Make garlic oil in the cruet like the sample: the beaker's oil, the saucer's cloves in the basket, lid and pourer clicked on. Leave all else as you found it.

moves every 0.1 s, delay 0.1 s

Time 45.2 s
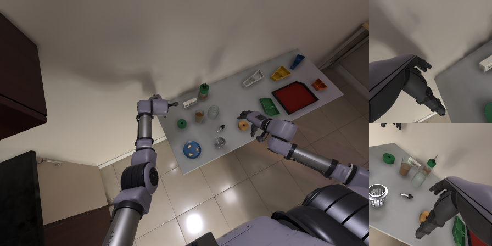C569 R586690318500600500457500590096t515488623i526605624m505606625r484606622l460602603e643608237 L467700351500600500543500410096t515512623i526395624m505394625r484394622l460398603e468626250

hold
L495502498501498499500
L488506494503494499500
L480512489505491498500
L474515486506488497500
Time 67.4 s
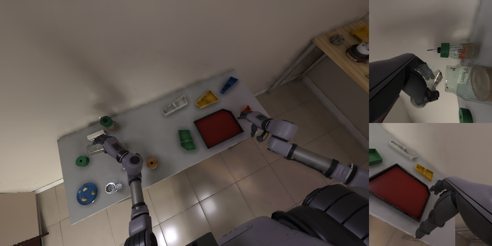C569 R580689320500600500456500590096t515488623i526605624m505606625r484606622l460602603e638607240 L391692290412547501524548416034t515481623i522435624m505428625r487423621l467429609e463654196

L495502498507500485500
L496504498508500484500
L497504498508500483500
L497504498508500483500
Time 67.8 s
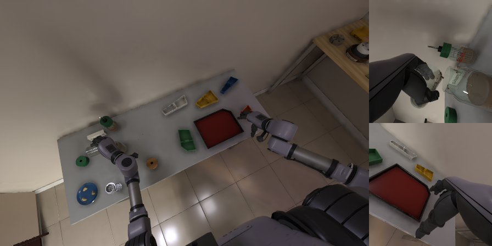C569 R580689320500600500456500590096t515488623i526605624m505606625r484606622l460602603e638607240 L390694290425566508536550421034t515481623i522435624m505428625r487423621l467429609e463654194

L497503499508500483500
L497503499508500483500
L497502499508500483500
L497502498508500483500
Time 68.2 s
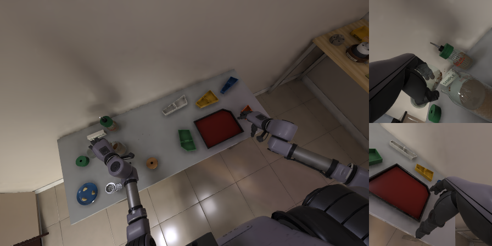C569 R580689320500600500456500590096t515488623i526605624m505606625r484606622l460602603e638607240 L389696290444581518548549427034t515481623i522435624m505428625r487423621l467429609e462655192

L497502498508499483500
L496502498508499483500
L496502498507500483500
L495502498508500483500
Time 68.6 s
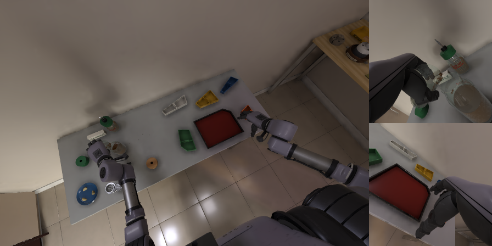C569 R580689320500600500456500590096t515488623i526605624m505606625r484606622l460602603e638607240 L388697289466590528560544433034t515481623i522435624m505428625r487423621l467429609e461655191

L494501498508500483500
L493501497508500483500
L491501496508500483500
L489502495508499483500
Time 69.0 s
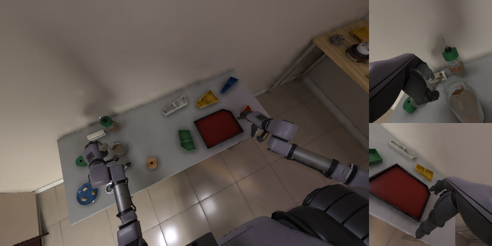C569 R580689320500600500456500590096t515488623i526605624m505606625r484606622l460602603e638607240 L386698288489591540570535438034t515481623i522435624m505428625r487423621l467429609e455655189

L487503495509498483500
L486504495509498483500
L488504496509499484500
L490504498509498484500
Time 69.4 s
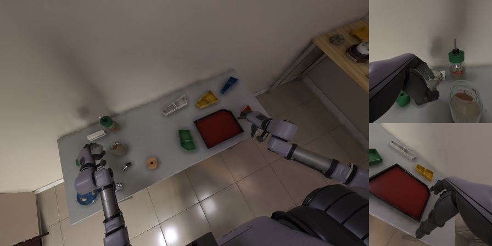C569 R580689320500600500456500590096t515488623i526605624m505606625r484606622l460602603e638607240 L382700287510585552579525444034t515481623i522435624m505428625r487423621l467429609e445653184

L492504498509498483500
L493505499508498483500
L494506498508498483500
L496506499508498484500
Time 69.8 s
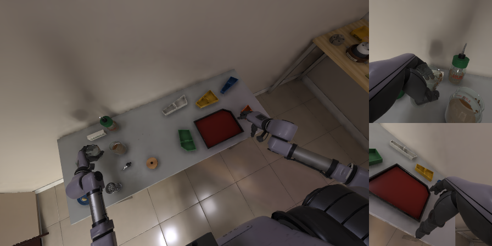C569 R580689320500600500456500590096t515488623i526605624m505606625r484606622l460602603e638607240 L379701287528573563585512449034t515480623i522435624m505428625r487423621l467429609e437651182

L497507499507498485500
L497509499505498488500
L498511499503498492500
L500513500502499496500
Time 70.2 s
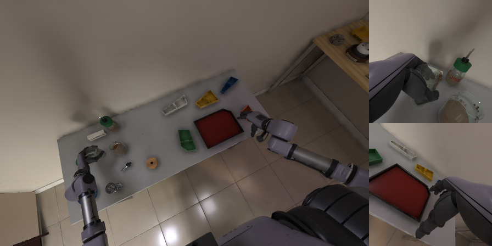C569 R580689320500600500456500590096t515488623i526605624m505606625r484606622l460602603e638607240 L378705287537561570588501452034t515480623i522435624m505428625r487423621l467429609e432650182

L500514500
L500509500
L500503500
hold
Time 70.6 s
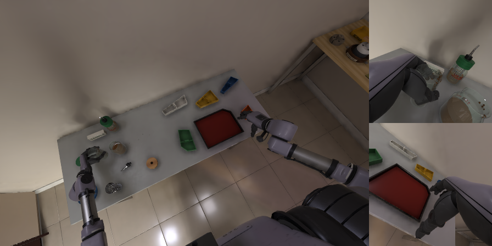C569 R580689320500600500456500590096t515488623i526605624m505606625r484606622l460602603e638607240 L379709287538560570588501452034t515480623i522435624m505428625r487423621l467429609e432650184

hold
hold
hold
hold
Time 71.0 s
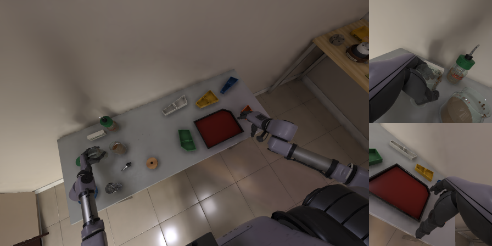C569 R580689320500600500456500590096t515488623i526605624m505606625r484606622l460602603e638607240 L379709287538560570588501452034t515480623i522435624m505428625r487423621l467429609e432650184

hold
hold
hold
Lt502470492i499516495m500509497l500502500
